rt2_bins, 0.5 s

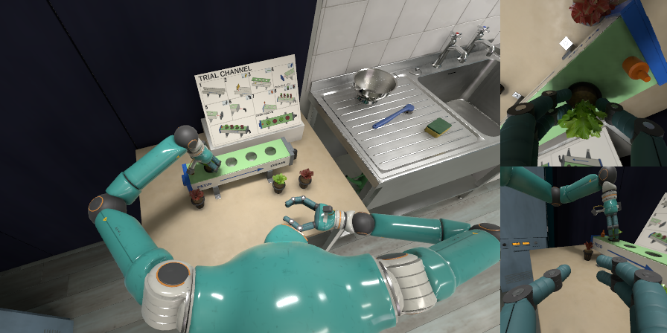R 290 -69 156, 28 96 -6, 95 -27 14, 34, tips 0 -26 145, 12 25 146, -12 25 147. L 514 209 149, 25 -14 -96, 49 87 0, 31, tips 0 25 145, 12 -24 147, -12 -23 146. Base. Camera -73 67 933, 59 -2 -81, -6 -100 -2

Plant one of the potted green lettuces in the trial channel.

0 128 128 128 128 128 128 188 128 128 128 128 128 128 128 128 128 128 128 126 128 128 128 188 128 132 129 128 124 128 128 124 129 128 128 128
